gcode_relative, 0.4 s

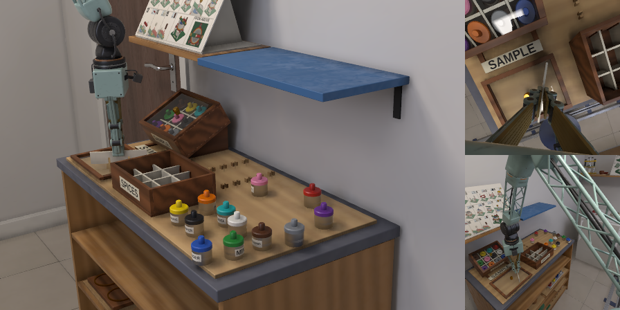R 716 -59 892, 0 0 -100, -49 -87 0, 3. Base. Camera 58 -1771 1480, 49 81 -33, 85 -53 -4

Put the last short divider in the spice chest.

G91 G1 X3.5 Y-61.4 Z44.7 A-0.6 B-1.8 C4.2 S0.0
